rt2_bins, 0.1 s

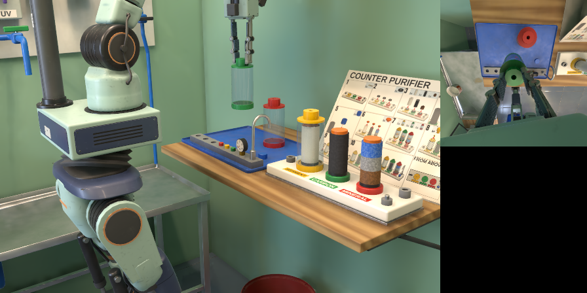R 524 148 307, 1 0 -100, 26 -97 0, 37. Base. Camera -385 -1095 479, 52 80 -29, 83 -56 -3

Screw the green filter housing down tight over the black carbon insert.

0 118 112 133 129 129 148 255 128 128 128
